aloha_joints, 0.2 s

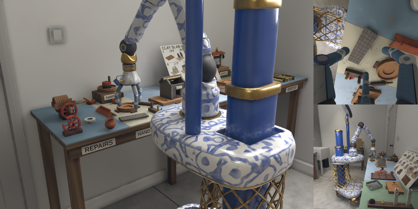R joints -10 17 9 128 -4 35 32, 388 108 71, 0 0 -100, 99 -16 0, 88, tips 0 -52 146, 45 26 147, -45 26 147. Torso joints 435. Base. Camera -685 746 442, 77 -56 -29, -59 -80 -3
[-0.169, 0.290, 0.163, 2.242, -0.076, 0.618, 0.552, 0.62, 0.000, -0.052, 0.146, 0.045, 0.026, 0.147, -0.045, 0.026, 0.147, 0.435, 0.000, 0.000, 0.000]

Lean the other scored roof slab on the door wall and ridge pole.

[-0.181, 0.346, 0.150, 2.260, -0.093, 0.544, 0.575, 0.62, 0.000, -0.052, 0.146, 0.045, 0.026, 0.147, -0.045, 0.026, 0.147, 0.435, 0.000, 0.000, 0.000]
